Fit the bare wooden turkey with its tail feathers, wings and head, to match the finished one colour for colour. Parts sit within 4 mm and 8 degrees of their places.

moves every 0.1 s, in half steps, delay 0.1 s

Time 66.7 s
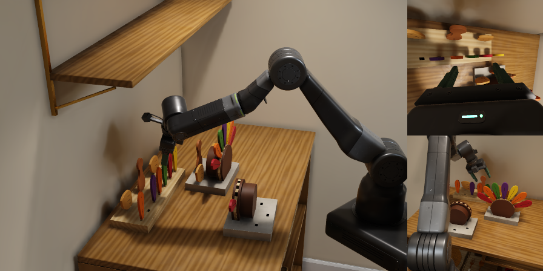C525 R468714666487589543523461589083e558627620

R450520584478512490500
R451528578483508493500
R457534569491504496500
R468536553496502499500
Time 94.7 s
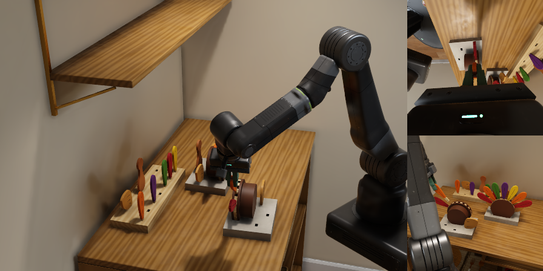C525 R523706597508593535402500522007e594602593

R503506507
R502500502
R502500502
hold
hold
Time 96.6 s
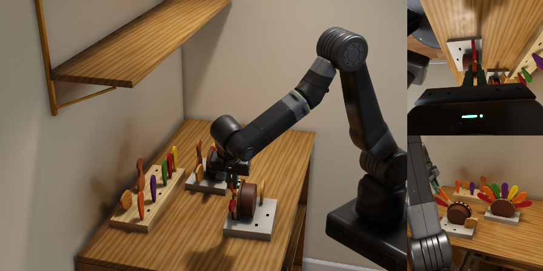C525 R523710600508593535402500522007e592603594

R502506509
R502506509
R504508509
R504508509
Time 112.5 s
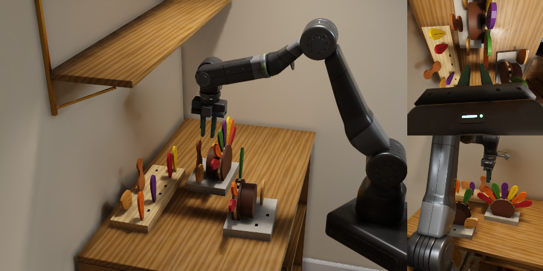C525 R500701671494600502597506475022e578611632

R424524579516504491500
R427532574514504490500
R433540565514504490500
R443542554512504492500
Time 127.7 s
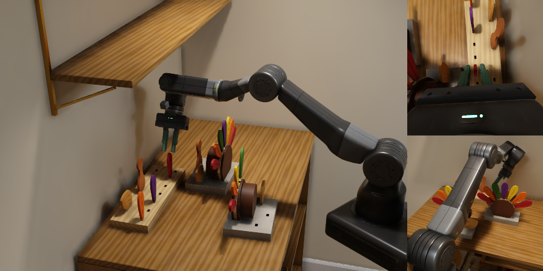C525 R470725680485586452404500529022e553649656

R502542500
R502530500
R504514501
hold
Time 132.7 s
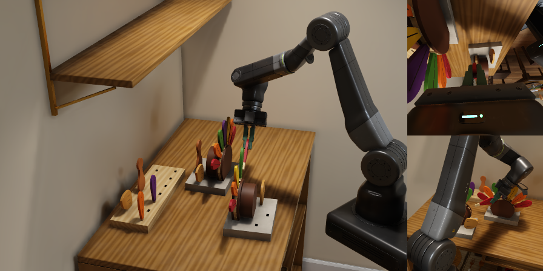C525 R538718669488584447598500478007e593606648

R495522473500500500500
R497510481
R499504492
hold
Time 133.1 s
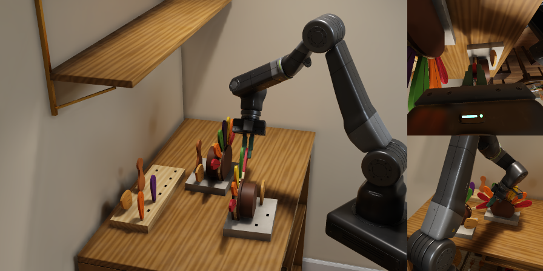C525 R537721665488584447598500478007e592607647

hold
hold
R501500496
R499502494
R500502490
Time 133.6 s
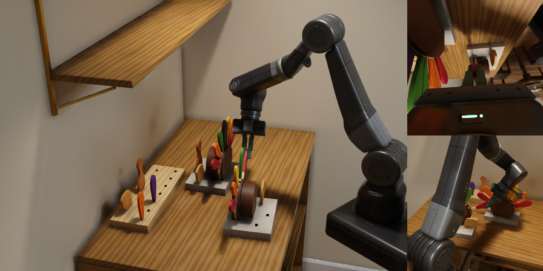C525 R537721664488584447598500478007e591607647

R500504490
R500504490
R500504490
R500502488
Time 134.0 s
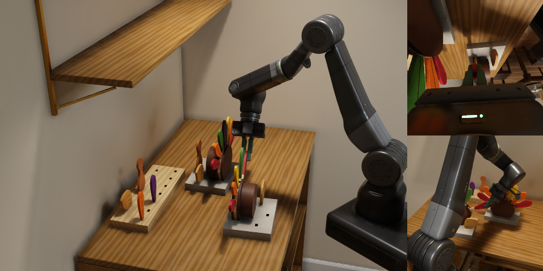C525 R537722662488584447598500478007e591607646

R500504488
R498504487
R498504489
R500504490
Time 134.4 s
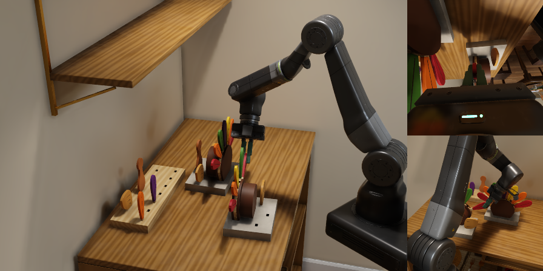C525 R536723660488584447598500478007e590607645

R500504490
R500504490
R500502490
R499502492
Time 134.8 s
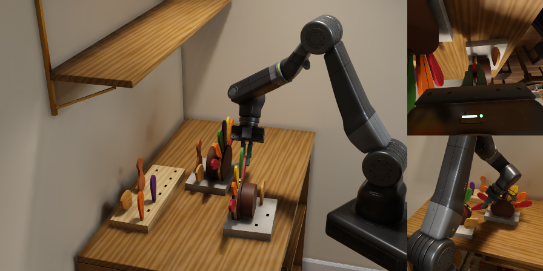C525 R536725658488584447598500478007e589607644

R501500494
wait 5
R500500498
hold
hold
R500500498502500500515
hold
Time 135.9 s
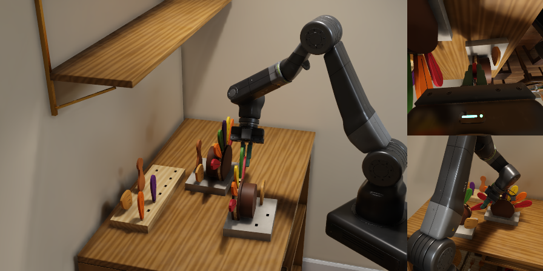C525 R535725657488584447598500478007e589607644

hold
R500500498500502500500
hold
hold
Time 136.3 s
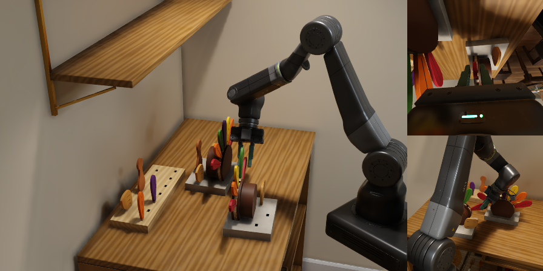C525 R535725657488584447598500478022e589607644

hold
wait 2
R505490507
R509482520
R510472532
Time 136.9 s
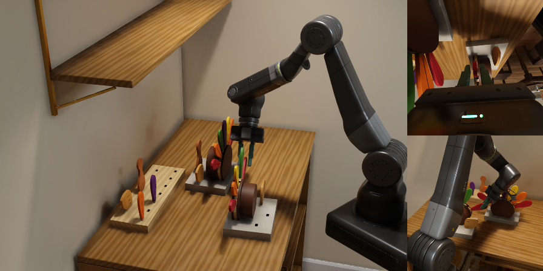C525 R536723660488584447598500478022e590607645

R511462537500498502532
R511450527504494503500
R508440510507490505500
R491432492512482510500
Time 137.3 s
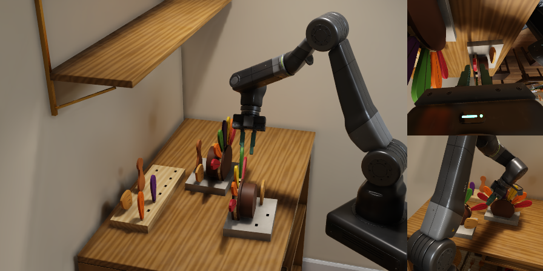C525 R537713665488585449598503482039e596604643

R473432481517474515500
R453440477523468519500
R439450476525466521500
R428464481527464521500
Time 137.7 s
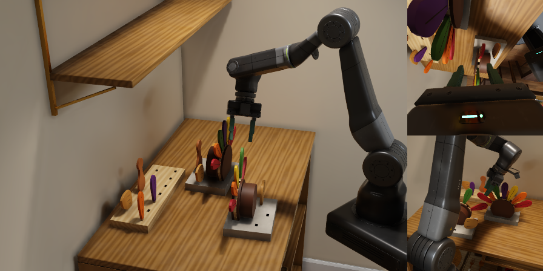C525 R528700660487591460598517505054e600600635

R421476485527464519500
R414486492527464519500
R411494496529464518500
R409502499530464516500
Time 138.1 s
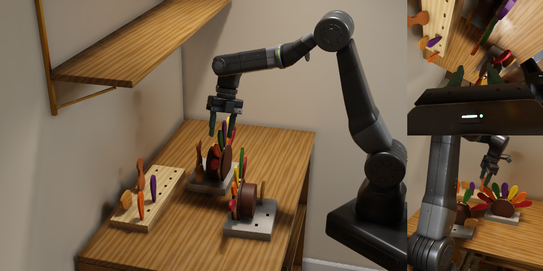C525 R507697658483596478588525540054e593602631

R406508501528462515500
R406514503528462513500
R406516505528462511500
R403518506527460507500
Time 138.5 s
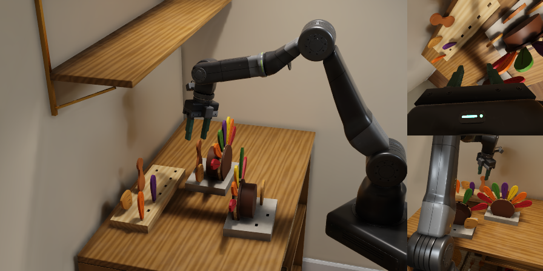C525 R489700659479597490573522565054e580609629

R403518506526458505500
R401520506526458505500
R403520506523458506500
R405520507521460506500
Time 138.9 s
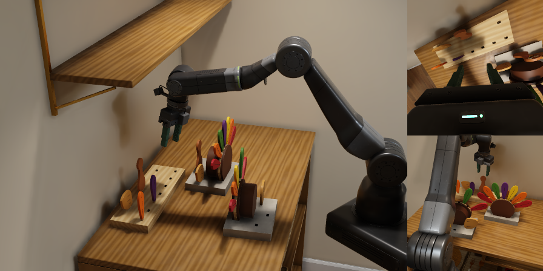C525 R467704660478598502548509587054e564622628

R409518507518466503500
R420518505514476503500
R436516504507484503500
R457514504504492503500
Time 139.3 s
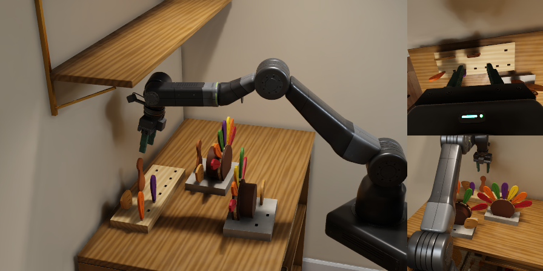C525 R449709661476597507530501595054e550638628

R473514505
R487518502
R498518500
R502512500
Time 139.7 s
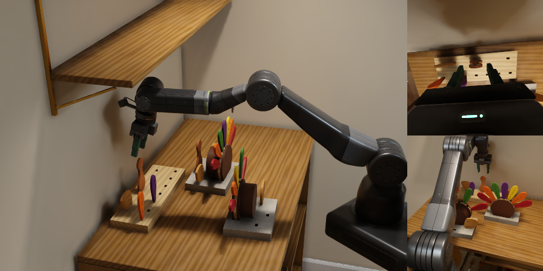C525 R445713662475597507529500596054e547644628

hold
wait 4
R504496501
hold
hold
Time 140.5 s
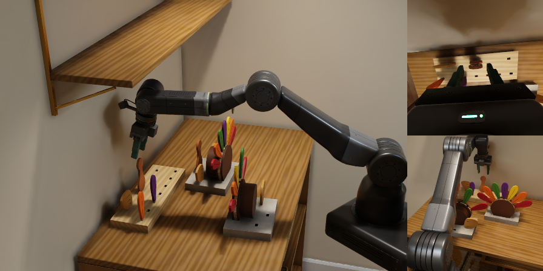C525 R445713662475597507529500596054e547644628

hold
R504512499500498500500
R506528499
R504542499
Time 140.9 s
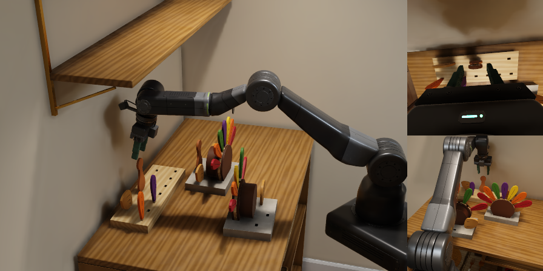C525 R445716662475597507528500596054e547645628

R504544501
R502540500
R502530500
R504516499
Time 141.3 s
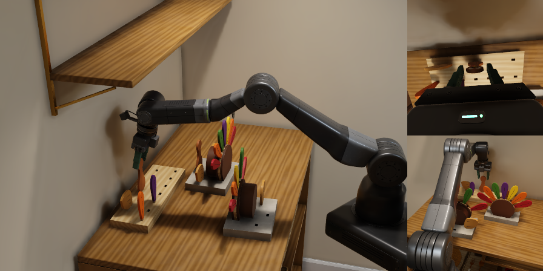C525 R445726662475597507528500596054e545647629

hold
hold
R502496500502500500460
R502496500502500500460
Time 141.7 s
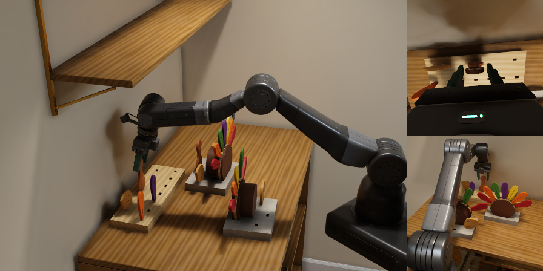C525 R445726662475597507528500596054e545647628

R502498498500500500460
R502498500500500500460
R502498500500500500490
R502498500500500500490
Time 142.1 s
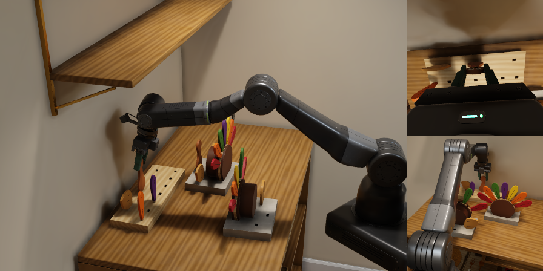C525 R445726662475597508528500596040e545647628

R504498501500500500490
hold
hold
R502498498
hold
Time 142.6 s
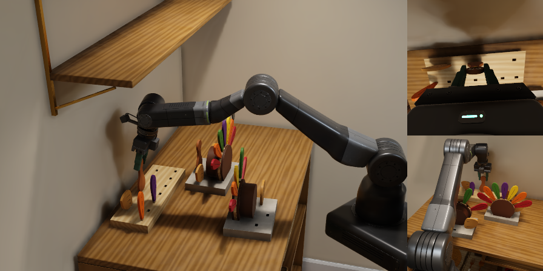C525 R445726662475597508528500596040e545647628

hold
R502486500
R504474501
R504460501
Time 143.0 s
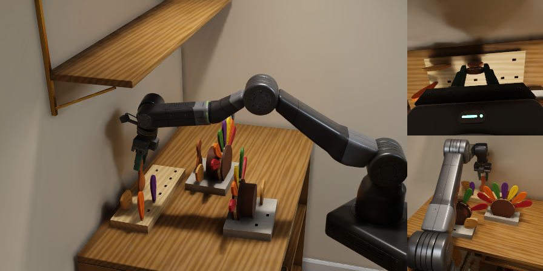C525 R445724662475597508528500596040e546646628

R509452498
R520454491500498500500
R537458487502492500500
R557456478504480499500
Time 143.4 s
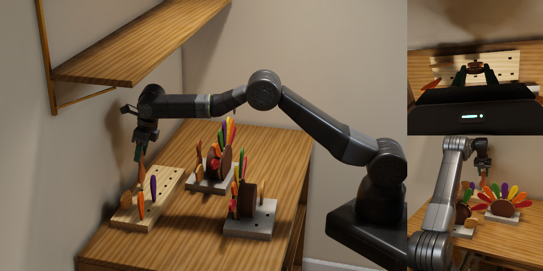C525 R448716661475597508527499596040e550639627

R573452471506468499500
R578452466509456498500
R578458466511448494500
R573462467513444494500
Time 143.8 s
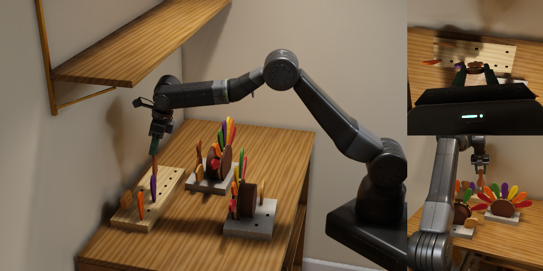C525 R462706655474596506500494600040e564621624

R569464468513444494500
R571464470513444494500
R569464468511442494500
R569464468511442494500
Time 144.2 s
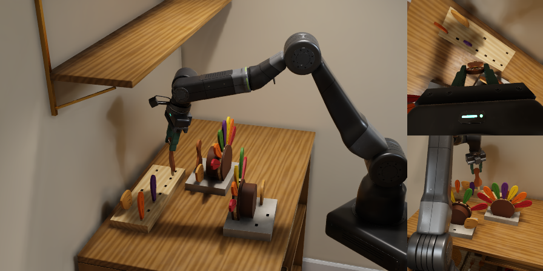C525 R479698648476597505454484587040e577610620

R569466466511442494500
R569466466511442494500
R569466466511442494500
R571466466512444492500
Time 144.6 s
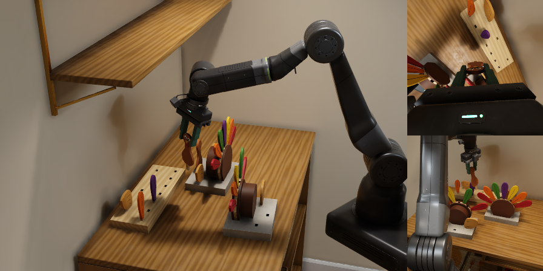C525 R492692641478597504424480562040e591602617

R571468466510444492500
R570468464508442491500
R570470464506442489500
R572472465506442487500
